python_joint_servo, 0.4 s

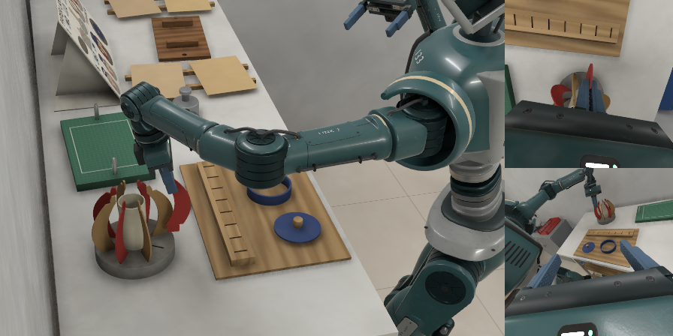R joints 19 34 22 129 -67 97 -14, 330 -193 347, 14 93 -34, 96 -21 -19, 110. L joints 90 56 -93 71 -77 96 -126, 493 386 177, -19 -16 -97, -62 78 0, 3. Torso joints 465. Base. Camera -306 1463 1161, 40 -71 -57, -86 -51 3
right.servo_j([0.334, 0.600, 0.378, 2.255, -1.167, 1.693, -0.249])
right.gripper.move(0.110)
left.servo_j([1.576, 0.985, -1.621, 1.244, -1.349, 1.677, -2.206])
left.gripper.move(0.003)
torso.move(0.465)
base.move(0.000, 0.000, 0.000)

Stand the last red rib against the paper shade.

left.servo_j([1.556, 0.902, -1.633, 1.055, -1.435, 1.726, -2.709])
left.gripper.move(0.000)
